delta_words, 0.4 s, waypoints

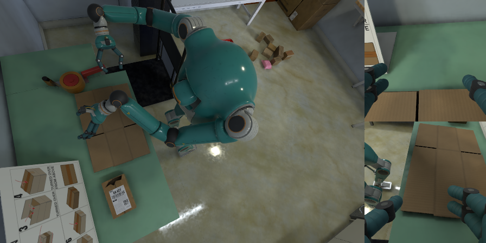R -194 777 544, 27 68 -68, -87 -12 -47, 60, tips 0 -39 146, 12 38 146, -12 38 146. L -290 793 238, -72 62 -31, -33 8 94, 100, tips 0 59 146, 12 -58 147, -12 -58 147. Base. Camera 931, 19 92 33, 98 -21 0

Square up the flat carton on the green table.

R right 1 up 1 near 1 tipaway 0 close 1t500500500i500500500m500500500 L right 1 up 1 near 1 tipaway 0 close 1t500500500i500500500m500500500 B521481495
